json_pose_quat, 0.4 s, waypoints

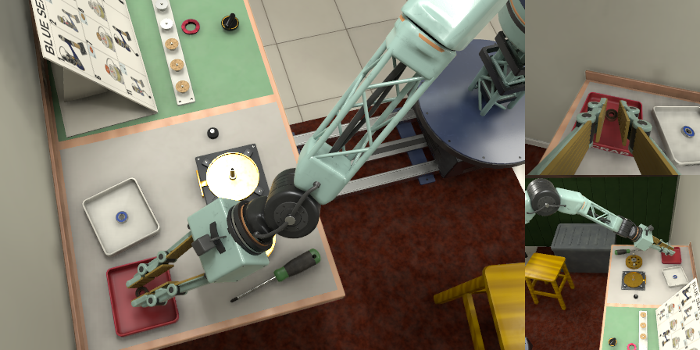R 1177 473 54, 81 7 -58, 8 -100 0, 23. Camera 1052 715 1050, -13 -37 -92, -96 27 3
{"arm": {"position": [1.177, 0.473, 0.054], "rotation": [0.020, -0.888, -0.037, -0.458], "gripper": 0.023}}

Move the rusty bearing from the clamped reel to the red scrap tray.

{"arm": {"position": [1.178, 0.473, 0.032], "rotation": [0.022, -0.886, -0.039, -0.462], "gripper": 0.040}}
